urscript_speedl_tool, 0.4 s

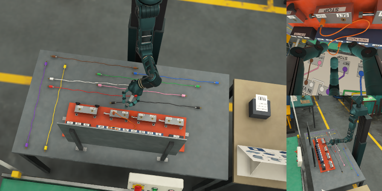R 11 1768 680, -43 69 -57, 70 -14 -70, 30, tips 0 -24 153, 20 12 152, -20 12 153. Base. Camera 1927, 6 92 38, 100 -6 0

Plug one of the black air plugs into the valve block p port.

speedl(in_tool([0.042, -0.029, -0.008, 0.23, 0.13, -0.68]), a=5)
rq_move(203)
set_thumb([0.000, 0.000, 0.000])
set_index([0.000, 0.000, 0.000])
set_middle([0.000, 0.000, 0.000])
set_base([0.000, 0.000, 0.000])
